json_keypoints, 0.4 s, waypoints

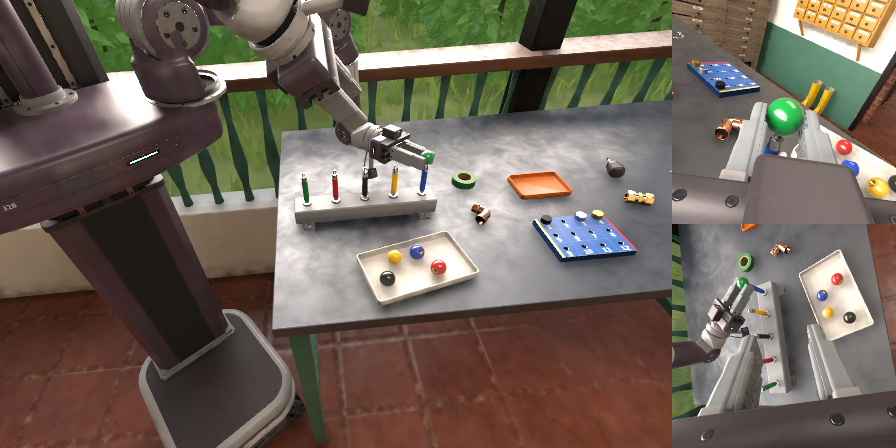R 343 310 381, 5 63 -77, 77 -52 -38, 41. L 270 594 135, 99 12 -1, 12 -99 12, 30. Camera 682 6 588, -58 45 -68, 65 76 -4
{"right": {"points": [336.6, 233.9, 474.0, 319.0, 325.8, 392.8, 366.0, 293.8, 369.6]}, "left": {"points": [151.2, 580.3, 135.3, 273.3, 569.6, 137.7, 267.4, 619.2, 131.6]}}

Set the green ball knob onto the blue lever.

{"right": {"points": [336.5, 233.6, 474.0, 318.9, 325.5, 392.9, 365.9, 293.5, 369.7]}, "left": {"points": [152.0, 610.2, 134.9, 268.8, 576.1, 136.0, 273.5, 615.1, 131.2]}}
